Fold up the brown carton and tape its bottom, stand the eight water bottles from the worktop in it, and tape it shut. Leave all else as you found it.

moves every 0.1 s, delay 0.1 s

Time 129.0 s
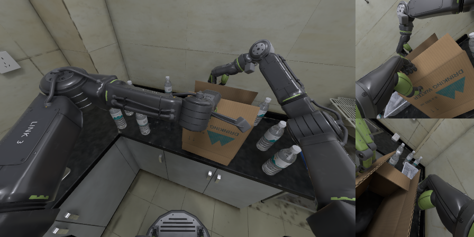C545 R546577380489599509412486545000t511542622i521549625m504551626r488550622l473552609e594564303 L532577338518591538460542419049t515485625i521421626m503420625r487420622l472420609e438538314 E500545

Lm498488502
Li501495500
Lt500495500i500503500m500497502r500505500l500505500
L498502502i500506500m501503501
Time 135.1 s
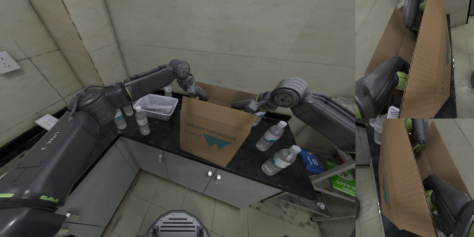C545 R564596339504600492460509591000t511542622i521548625m504551625r488551622l473552609e624568270 L523596360492600499403492476000t514459623i521449625m504451625r487448622l473447609e441554315 E500545

R496491503 L503491499
R495484506 L507484500
R495479506 L507479500
R497476504 L505476499
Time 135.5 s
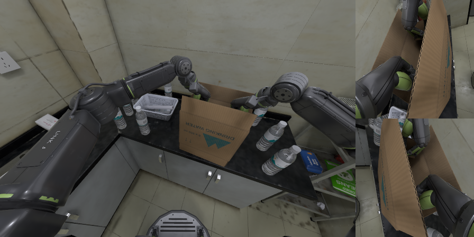C545 R563591341503600492460509591000t511542622i521548625m504551625r488551622l473552609e622567274 L525591360492600498403491476000t514459623i521449625m504451625r487449622l473447609e444551315 E500545

R499476500 L500477499
R500478497 L496478499
R501483496 L495483498
R501489497 L496489499
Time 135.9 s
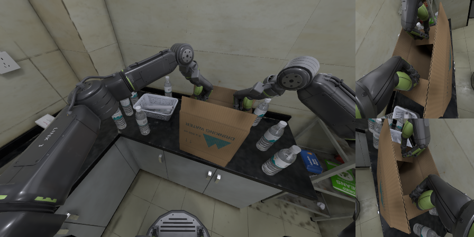C545 R563582341503600492460509591000t511542622i521548625m504551626r488551622l473552609e621564276 L525582360492600498403491476000t514459623i521449625m504451625r487449622l473447609e444547315 E500545

R500494498 L497494499
Lt501497500
hold
hold
R499492499 L499493498t501498499
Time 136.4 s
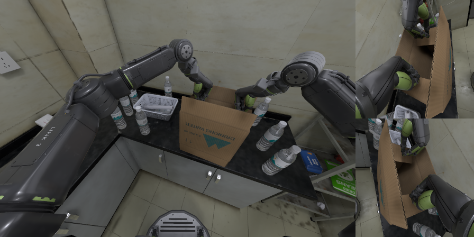C545 R564581341503600492460509591000t511542622i521548625m504551626r488551622l473552609e621563276 L524581360492600498403491476000t514458623i522449625m504450625r487449622l473447609e444546315 E500545

R499484499 L499485498t500505500i500495501m500493501r500493501l498493501
R498474498 L499474498t500519501i501481502m500484501r500484501l498486502e507483498
R498466498500499500500e495485510 L498465498t501527501i501475500m500476500r500474500l499477501
R497463501501498500500 L497463495500498499500t501522501i499482499r501482499l500482500
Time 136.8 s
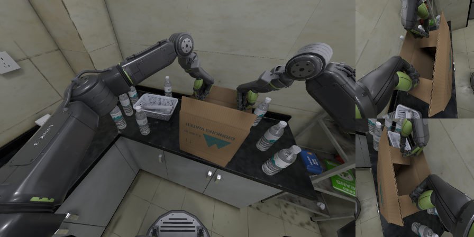C545 R564573341503600492460509591000t511542622i521548625m504551626r488551622l473552609e619559279 L524573360492600498403492476017t515470624i522437627m504439626r487437623l471436611e446539314 E500545

R496465504501497500500 L497467492501496498500t500512500i499488499m500485500r501489499l501490499
R494477509501495501500 L496479487502492497500m500492500r500494500l502492498
R492486515503492502500 L496488482503489495500
R491493519504490502500 L495497478504487494500
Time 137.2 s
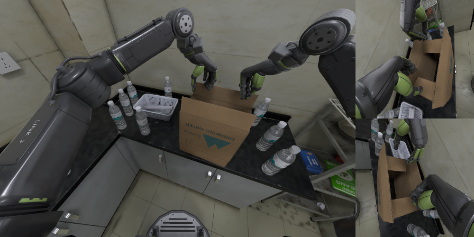C545 R562561344502600494454506588000t511542622i521548625m504551626r488551622l473552609e615556285 L523562357495600500406496467051t515486625i521421626m504420625r488420622l472419610e439535313 E500545

R491497520504489503500 L495501476504485493500l500499500
R491498521504489503500 L495502474504485492500
R491498521505490503500 L495502473504485492500
R491499521505489503500 L495503473504485493500
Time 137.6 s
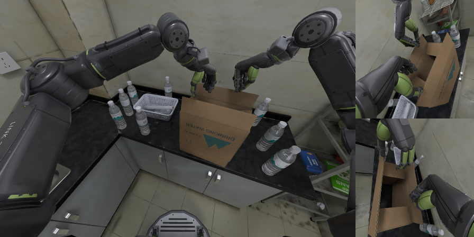C545 R559560354499600500440500580000t511542622i521548625m504551626r488551622l473552609e611557290 L522562347505600507415508448052t515487624i521420626m504420625r487419622l473417609e427535311 E500545

R491499521504489503500 L496503473504485493500e484492493
R490499521504489503500 L497503474504485493500
R488500522504489503500 L496504474504484493500
R485502525504489503500 L497506472505484493500
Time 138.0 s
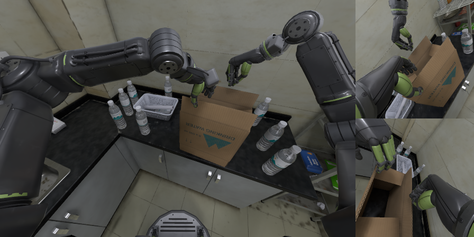C545 R555559364494600505427492568000t511542622i521548625m504551626r488551622l473552609e605558296 L521563336513598516430520431052t515487624i521420626m504420625r487419622l473417609e421531309 E500545

R482506527503489502500 L499507473505486494500
R481510525502489502500 L501509477505488495500
R483514520502491502500 L502511483504490496500
R488518511501495501500 L502513490503494498500
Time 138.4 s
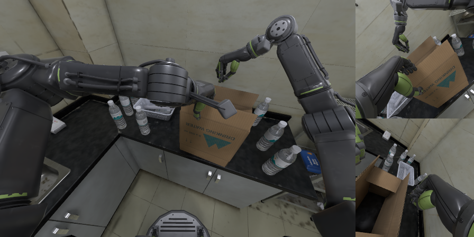C545 R548563376489599507418487555000t511542622i521548625m504551626r488551622l473552609e595558303 L522567327517595527448532421052t515487624i521420626m504420625r487419622l473417609e426531310 E500545

R494521503501498500500 L502513498501497499500
R496522498 L501513502
R498520496t500501500e505511495 L501512504e501505501
R498515496 L500509503e501504501
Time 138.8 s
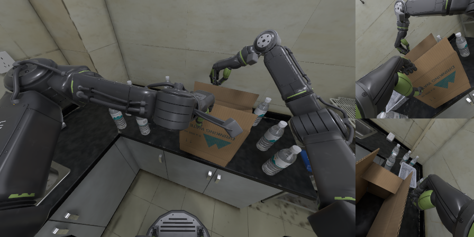C545 R545573378488599507416486552000t511542622i521548625m504551626r488551622l473552609e595563302 L523573326518594529452534419052t515487624i521420626m504420625r487419622l473417609e427534311 E500545

R498509497 L500504502
R498505498 L499503500
hold
hold
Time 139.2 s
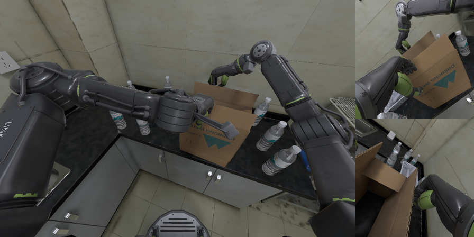C545 R545577377488599507416486552000t511542622i521548625m504551626r488551622l473552609e596565301 L523576327518594529452534419052t515487624i521420626m504420625r487419622l473417609e427535311 E500545

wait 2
R499498498
R499498497500499500500 L500499501
R498499496 L501499502
R498499497500499500500 L501499503501499500500
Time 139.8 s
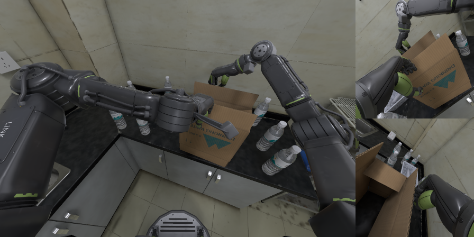C545 R545577377488599507415486551000t511542622i521548625m504551626r488551622l473552609e596565301 L523576328518594529452534419052t515487624i521420626m504420625r487419622l473417609e428535312 E500545

R498499497 L501499504
R498499497 L502499504500499500500
R498499497500499500500 L501499504
R499499497 L501499504
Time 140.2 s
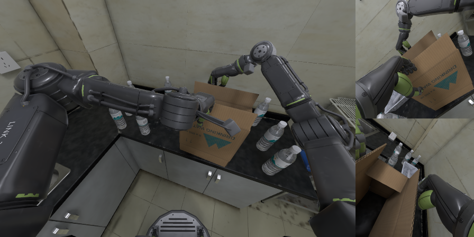C545 R545577376488599507415486551000t511542622i521548625m504551626r488551622l473552609e597565301 L525576330517594530453534419052t515487624i521420626m504421625r487419622l473417609e429536312 E500545

L501499505
L501500505500499500500
L502500505m500497501
L502500504m500496501
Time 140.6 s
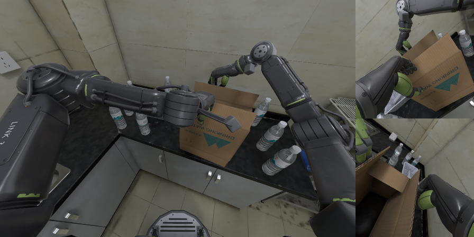C545 R545577376488599507415486550000t511542622i521548625m504551626r488551622l473552609e597566301 L525576333517594530453534418051t515487624i521420626m504423625r487419622l473417609e430536312 E500545

L502500504m500495501
R498499498 L501501505m500494501
L501501505500500500500m500493501
L501501505
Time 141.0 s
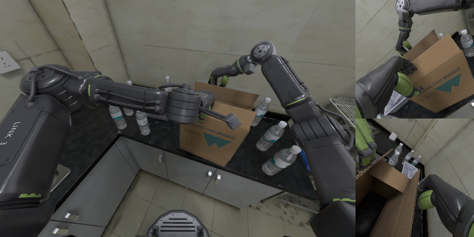C545 R545577376488599507415486550000t511542622i521548625m504551626r488551622l473552609e597566301 L526576335517594530454535418051t515487624i521420626m504423625r487419622l473417609e430537312 E500545

L501502505m500492500
L501503505
L501503506m499491501
L501503506m499491501
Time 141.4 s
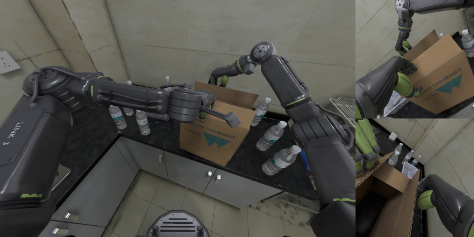C545 R545577376488599507415486551000t511542622i521548625m504551626r488551622l473552609e597565301 L527577337517594530453535419050t515487624i521422626m504422625r487419622l473417609e431538313 E500545

L500503506i500497500m499491501
L500504505i500496499m499490501
L499503504
L499502503i499495500m500489501r500499499
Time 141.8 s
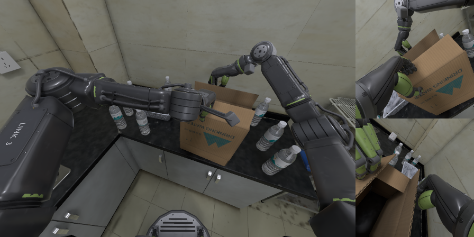C545 R545577376488599507415486551000t511542622i521549625m504551626r488551622l473552609e596566301 L528578338517594530453535419050t515487624i521422625m504422624r487420622l473417609e431539313 E500545

hold
Li500495501m500488502r500499500
hold
hold
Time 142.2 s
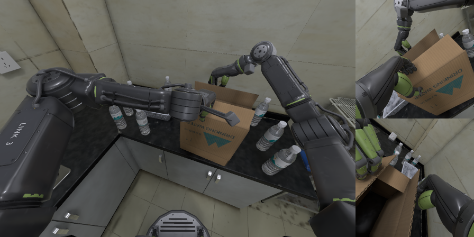C545 R545577377488599508415486551000t511542622i521548625m504551626r488551622l473552609e597565301 L528578338517594530453535419051t515487624i521421625m504421625r487419621l473417609e431539313 E500545

L498503504i500495500m500489502
L499504505i500494500
L499505506m500489502e501501500
L499506506
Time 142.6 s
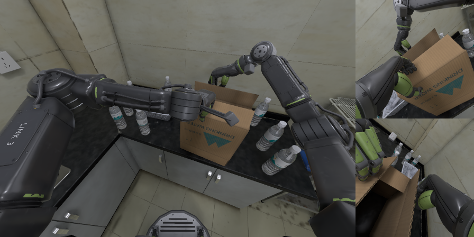C545 R545577377488599508415486551000t511542622i521548625m504551626r488551622l473552609e597565301 L528579339517594530453535419052t515487624i521421625m504420625r487419621l473417609e431539313 E500545

L498506506
L498506507m499488502
L498507507
L498508506i499496501
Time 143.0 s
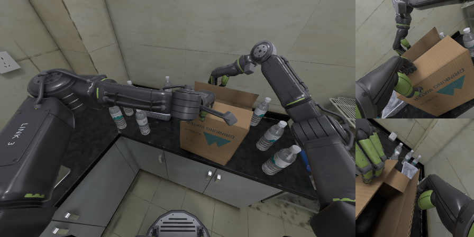C545 R545577377488599508415486551000t511542622i521549625m504551626r488551622l473552609e596565301 L528580341517594530453535419054t515487624i521417625m505419625r487419621l473417609e431540313 E500545

L498508505m498489502
L499508504i500499500
L499508504i500501500
L498509504i500503500m499491502
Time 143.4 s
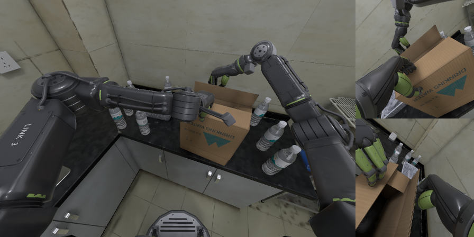C545 R545577376488599507415486550000t511542622i521548625m504551626r488551622l473552609e596565301 L528582342517594531453535419056t515487624i521416626m504417625r487419621l473417609e431541314 E500545

L498509503i500504500m499493502
L499508502498499500500
L499508501m500497501
L499509501m500499501
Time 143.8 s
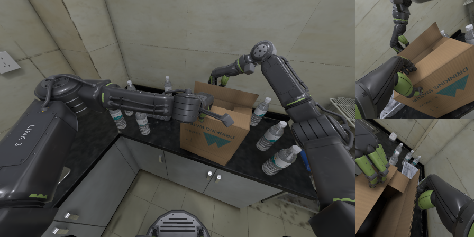C545 R545577376488599507415486550000t511542622i521548625m504551626r488551622l473552609e596565301 L528585343517594530454535418056t515487624i521419626m503414626r487419621l473417609e432543314 E500545

L499509501m500500501
L499509501m500501500
L498508500m500502500
L498508499i501500500m500502500
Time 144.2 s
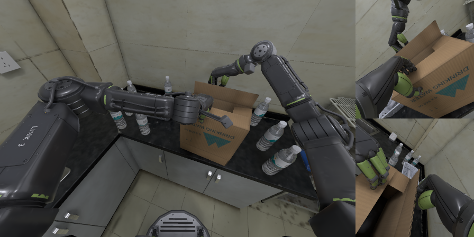C545 R545577376488599507415486550000t511542622i521548625m504551626r488551622l473552609e597565301 L529586344518593531454536419055t515487624i521420626m503415626r487419621l473417609e432544314 E500545

Lm501503500
Lm501504500
Lm500505500
R498498498 Lm500506500
R498496498 Lm500507499
R498493498 Lm500507499
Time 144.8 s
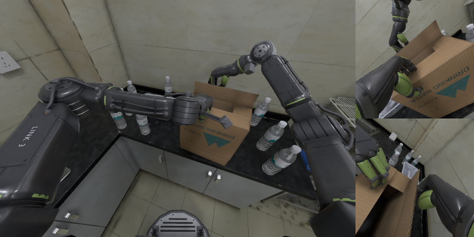C545 R545577376488599507415486550000t511542622i521548625m504551626r488551622l473552609e596565301 L529586344518593531454536419054t515487624i521420625m504416626r487419621l473417609e432545314 E500545

R497488498500501500500 Lm500507499
R497485497 Lm500508499
R498487495500501500500 Li500499500m500508499
R499490492500502500500 Lm500509500
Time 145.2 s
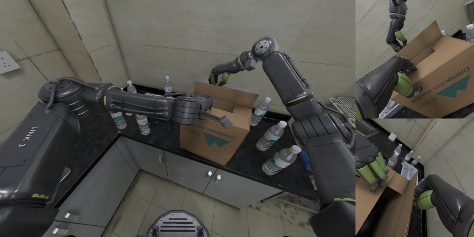C545 R545573376488599507415486551000t511542622i521548625m504551626r488551622l473552609e596563302 L529586344518593531454536419053t515487624i521420625m504417625r487419621l473417609e432545314 E500545

R502494488501503501500 Lm500508500
R504499485501504502500
R505502483501504502500
R506504483501504502500 Lm500503502
